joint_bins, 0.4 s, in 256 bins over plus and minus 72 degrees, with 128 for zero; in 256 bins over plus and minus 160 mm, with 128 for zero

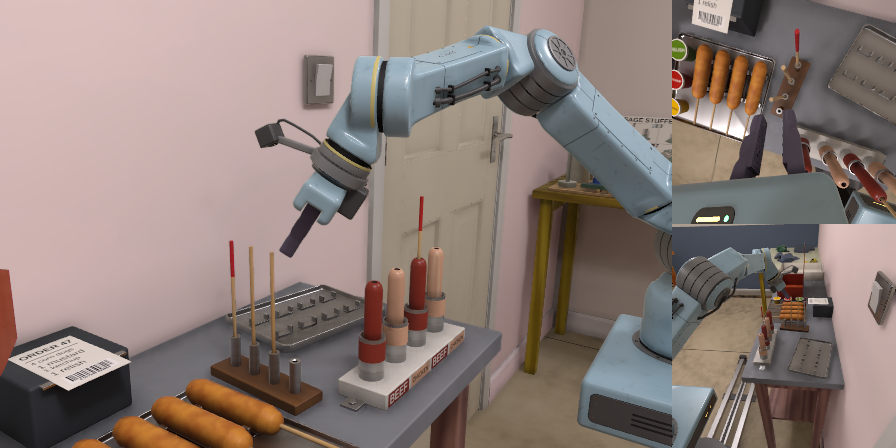R joints -33 46 51 70 138 -75 85, 455 557 196, 46 23 -86, 46 -89 1, 20. Torso joints 430. Base. Camera 36 1100 386, 54 -81 -24, -83 -56 1

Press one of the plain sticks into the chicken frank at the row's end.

127 134 125 125 123 132 127 71 128 128 128 128
